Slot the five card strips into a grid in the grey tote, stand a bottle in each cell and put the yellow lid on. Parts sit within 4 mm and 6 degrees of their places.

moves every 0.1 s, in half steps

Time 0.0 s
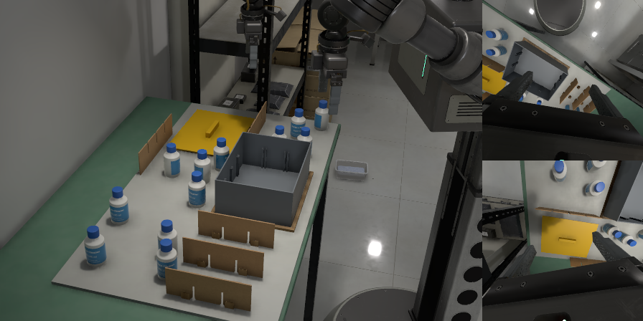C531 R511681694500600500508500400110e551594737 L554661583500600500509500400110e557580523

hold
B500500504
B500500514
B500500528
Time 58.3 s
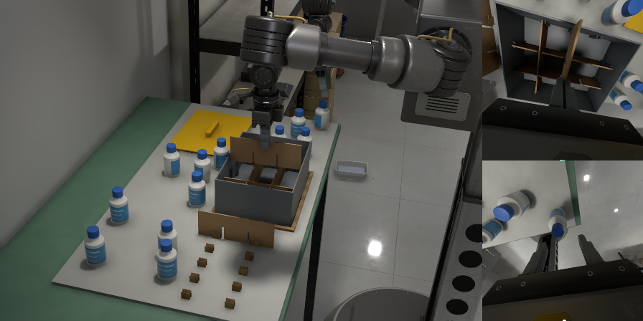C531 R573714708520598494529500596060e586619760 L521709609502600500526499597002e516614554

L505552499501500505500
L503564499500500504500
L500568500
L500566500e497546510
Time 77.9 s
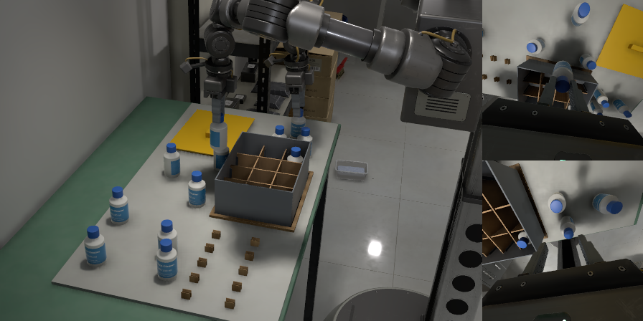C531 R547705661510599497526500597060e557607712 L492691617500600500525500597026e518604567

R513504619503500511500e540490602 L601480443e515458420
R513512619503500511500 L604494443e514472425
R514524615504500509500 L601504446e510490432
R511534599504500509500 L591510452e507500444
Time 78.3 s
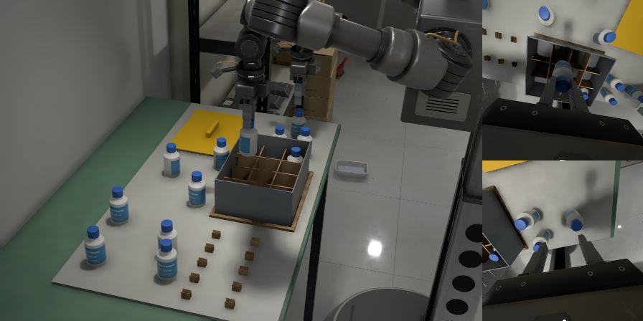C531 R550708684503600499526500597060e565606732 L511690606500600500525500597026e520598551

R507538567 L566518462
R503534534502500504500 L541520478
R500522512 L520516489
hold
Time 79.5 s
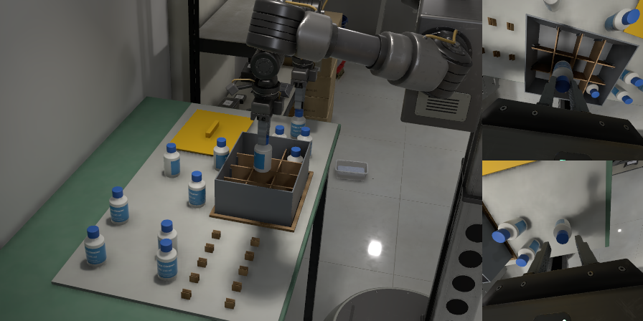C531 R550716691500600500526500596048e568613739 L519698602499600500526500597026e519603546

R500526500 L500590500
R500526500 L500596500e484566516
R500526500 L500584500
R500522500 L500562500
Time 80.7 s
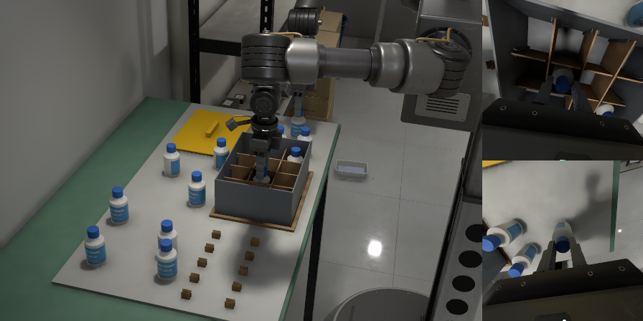C531 R550724691500600500526500597026e566619738 L519723602499600500526500597036e515621550

hold
hold
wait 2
R500492500 L500486500
R500482500 L498468499
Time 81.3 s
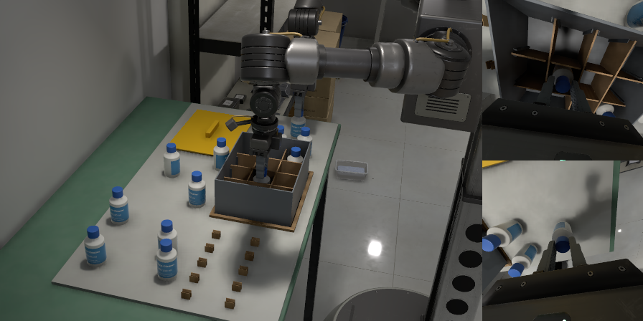C531 R550724691500600500526500597026e566619738 L519723601499600500526500597032e515621550

R500470500 L492440493
R501460498 L481426484502500501528
R499444495 L452430467501498505500e516446456
R494432490 L427448450502496508500e519460448
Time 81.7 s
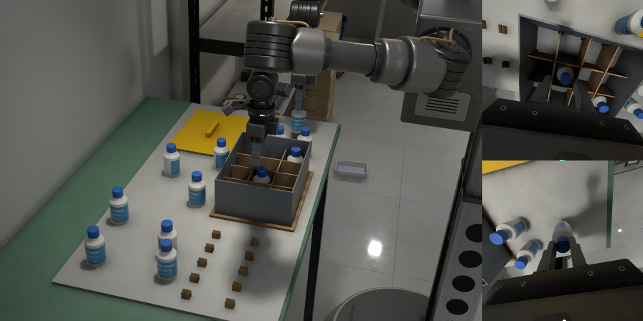C531 R550716691500600500526500596026e568613739 L514710599498600501526500597052e518612544

R489422484 L408466436502494513500e519476439
R484422476 L402480433503492515500e518492441
R476424465 L401490432504492516500e517500447
R470432457 L401494435503492518500
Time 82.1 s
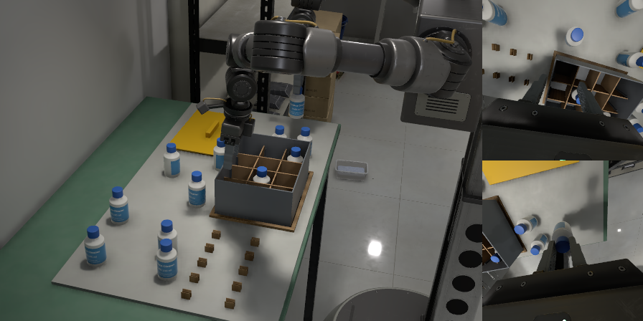C531 R547701687500600500526500596026e569602736 L496705586489599503521500598060e521609533

R465444449e487458451 L404496434503492518500
R459456443e482466443 L402498433503492518500
R456468437e478478436 L402500433503492518500e510524464
R454476433e474488434 L401500435501492517500e509532468
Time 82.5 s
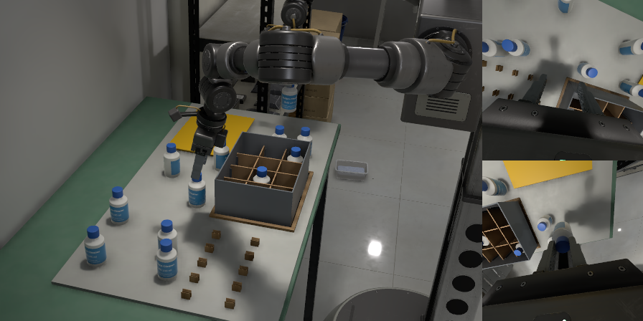C531 R539692676500600500526500597026e565595725 L476705573477597504516500599060e524611525

R451484429e474496429 L401500432500492519500
R450490431e474502429 L402498433500492519500
R452496432499498502500e475506427 L402498433502492520500
R451498429e477508424 L401498435503492518500
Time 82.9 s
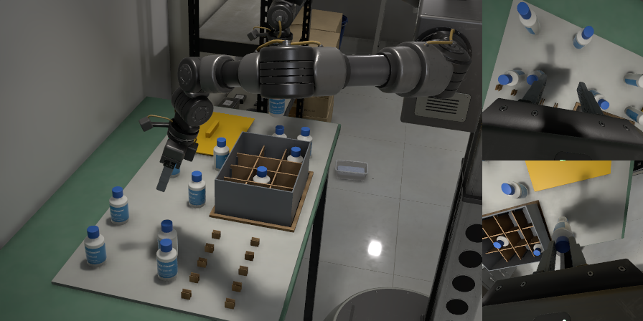C531 R530690664500600500526500596026e560595710 L459705561467594503511500599060e525616521

R451502429e480512421 L401500435501492517500
R451502429e482516417 L401502435500494519500
R452504432e486516417 L401506435500494519500
R454506433e490516415 L403512436500492519500
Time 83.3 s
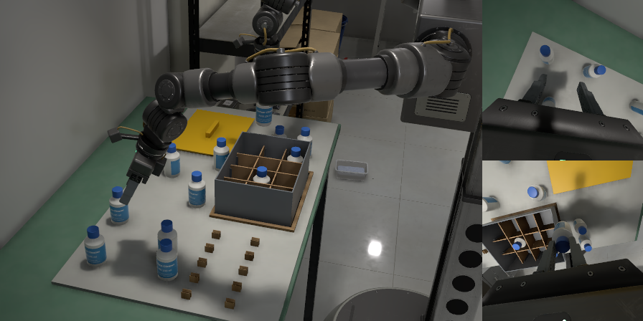C531 R519690648500600500525500597026e556598693 L437705546455589503506500600060e523621524

R460508442 L411520443500492519500
R467510450 L422528452500492516500
R477512468 L448534467499494513500
R485512482 L470532484
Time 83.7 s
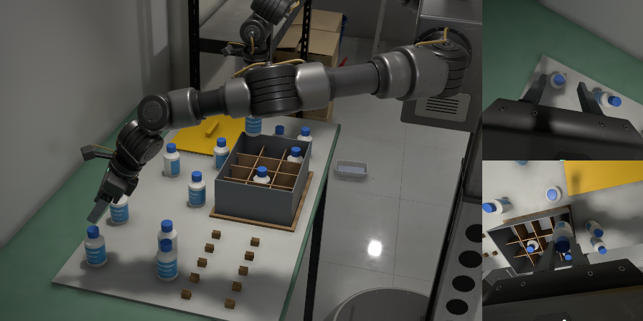C531 R513692638500600500525500597026e555602680 L423709536447585501501500600060e519632533

L490520497499498506500
L498506503
R502498501 L502498501501500503500
hold
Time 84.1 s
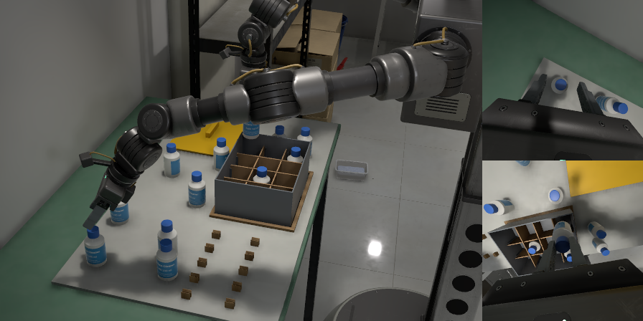C531 R511693637499600500525500597026e555603679 L420713535444583500500500600060e519635533

hold
R502514501 L499506502500500500488
R501530503501502498500 L499510502
R501554503 L500518504
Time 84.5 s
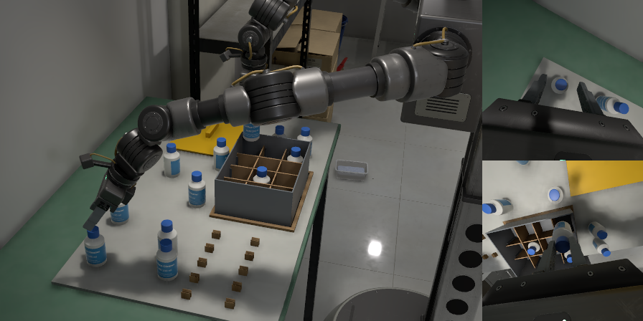C531 R512696637500600500526500597026e554605678 L420714535444583500500500600056e519635534

R500572500 L501524503
R500590500 L502530501
R500594500 L500528500
R500580500e491570499 L500526500
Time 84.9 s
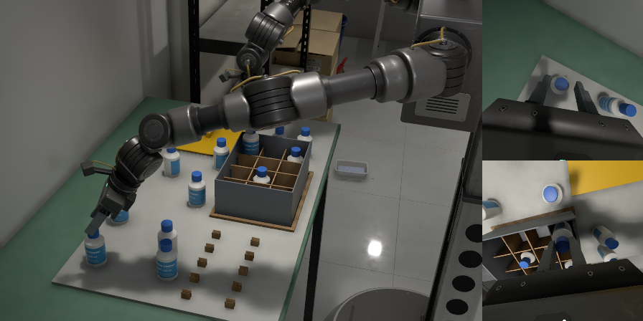C531 R511710637501600500526500596026e552617677 L420718536444583500500500600048e519639535

R503562499 L500522500
R502540501 L502514501
R502524501 L502506501
R500512500 L500502500
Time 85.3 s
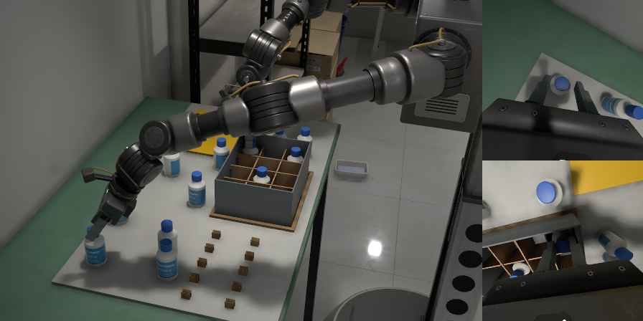C531 R511722637500600500526500596026e551625677 L420722536444583500500500600048e519642537

R503508499500500500510 L500504500500500500469
R500504500500500500507 L502506501
R500504500
L500502500
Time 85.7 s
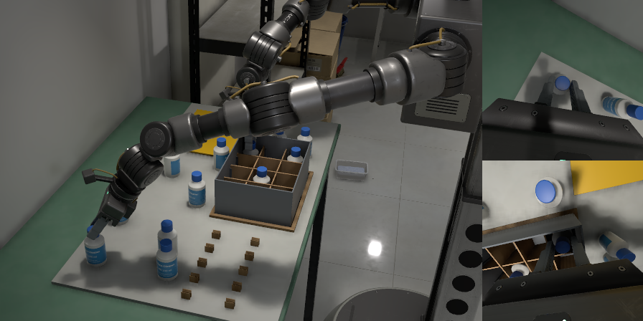C531 R512723637500600500526500597033e551626676 L420723536444583500500500600026e519643537

hold
hold
hold
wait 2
R502496501 L500486500
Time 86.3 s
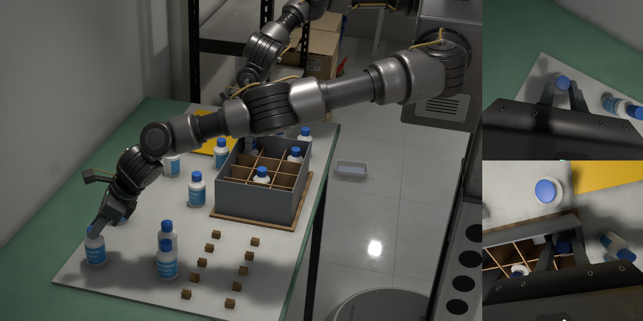C531 R512723637500600500526500597033e551626676 L420723536444583500500500600026e518643537

R502492501 L500470500
R500484500 L502446501
R502478501 L509428505
R502472501 L518406513
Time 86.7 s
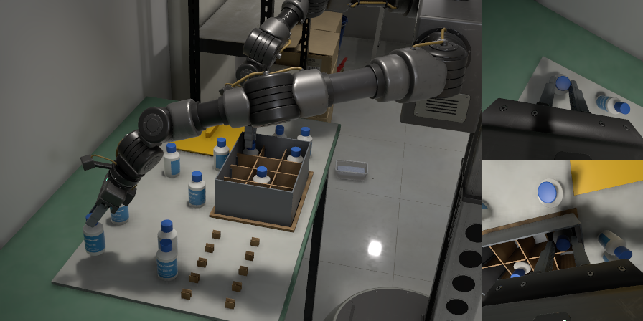C531 R512720637500600500526500597033e551624677 L421712536444583500500500600026e519636533

R503468502 L530398520
R507462509 L546400532e525412445
R514462515 L562412544
R521468527 L579432556
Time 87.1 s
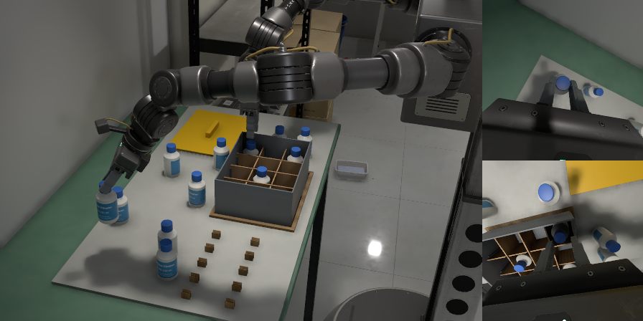C531 R513713639500600500526500597033e551619680 L431694543444583500500500600026e524619522

R531478534500500500527 L588450564
R533484538 L593470567
R534490541 L594482569
R534496541 L597496569
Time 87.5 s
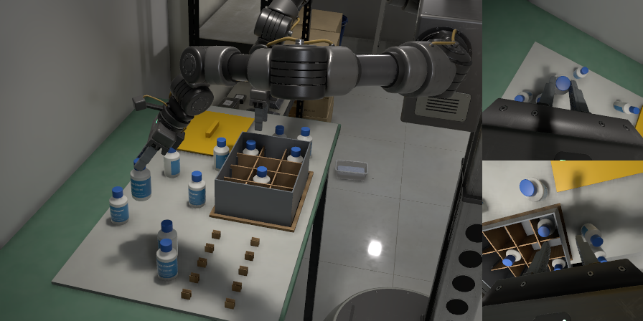C531 R519710645500600500526500597050e552615690 L446688554444583500500500600026e529613514

R536498542 L598500570e504482500
R537500540 L598502570e498480511
R535502539 L598500570e492480521
R533502538 L597500571e485482533
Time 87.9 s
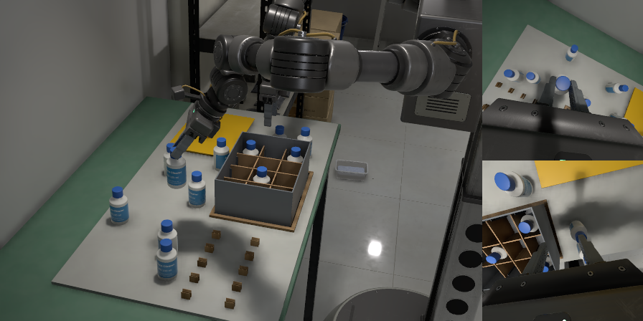C531 R527711654500600500526500597060e553613701 L468688569444583500500500600026e529609515

R531504537 L598502570e481480544
R529506533 L598504570e476476560
R524508530 L597506569e473474577
R519510523 L593510567e473462593
